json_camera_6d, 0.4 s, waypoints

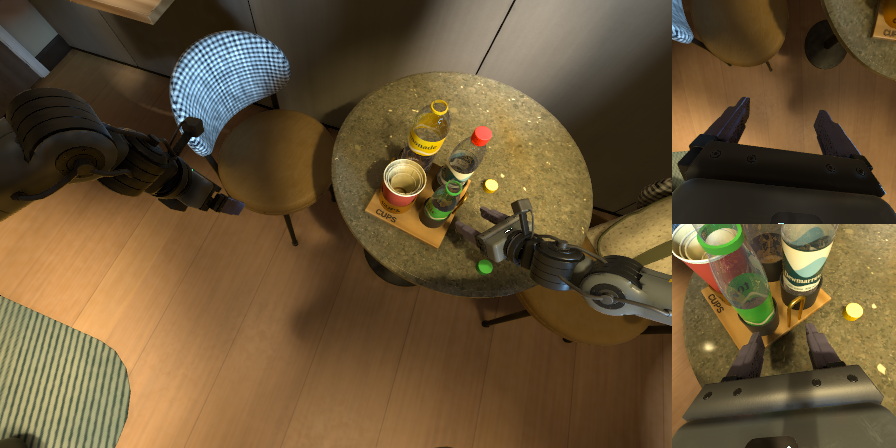R 321 -8 712, -30 -39 87, 87 -49 8, 59. L -234 -58 603, 17 10 98, 82 53 -20, 91. Base. Camera 1541, 0 -36 -93
{"right": {"position": [0.321, -0.008, 0.712], "rotation": [-0.396, -0.783, -0.480, 0.869, -0.488, 0.079], "gripper": 0.059}, "left": {"position": [-0.234, -0.058, 0.603], "rotation": [0.539, -0.842, -0.006, 0.824, 0.529, -0.202], "gripper": 0.091}, "base": [0.000, 0.000, 0.000]}

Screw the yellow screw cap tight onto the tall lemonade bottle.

{"right": {"position": [0.394, -0.069, 0.756], "rotation": [-0.650, -0.748, -0.132, 0.733, -0.663, 0.149], "gripper": 0.056}, "left": {"position": [-0.234, -0.059, 0.603], "rotation": [0.539, -0.842, -0.006, 0.824, 0.529, -0.202], "gripper": 0.091}, "base": [0.000, 0.000, 0.000]}
